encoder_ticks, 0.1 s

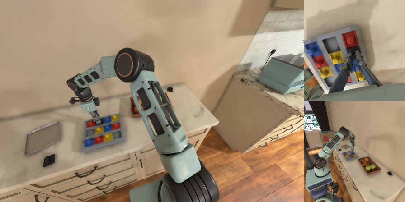R joints -8 50 38 80 -33 61 -38, 529 302 63, 1 0 -100, 100 1 1, 11. Torso joints 396. Base. Camera -3 108 638, 70 -22 -68, -30 -95 0
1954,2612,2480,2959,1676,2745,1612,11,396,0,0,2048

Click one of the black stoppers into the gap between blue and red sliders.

1950,2627,2473,2957,1671,2736,1614,0,395,0,0,2048
